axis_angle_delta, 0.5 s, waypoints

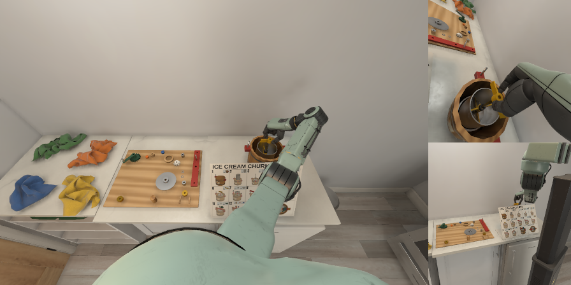R 510 -565 219, 7 -2 -100, 92 38 5, 8, tips 19 38 148, 21 76 150, 9 54 75, -13 52 67. Base. Head -25 49. Camera 101 -34 872, 60 -28 -75, -43 -90 0

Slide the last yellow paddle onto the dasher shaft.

position: 0.0 0.0 -4.0; gripper: 0.0; thumb: 0.1 0.9 -0.2; index: 0.1 -0.9 -0.3; middle: 0.0 0.0 0.0; ring: 0.0 -0.1 0.1
base: 0.0 0.0 0.0
head: 0.1 0.0
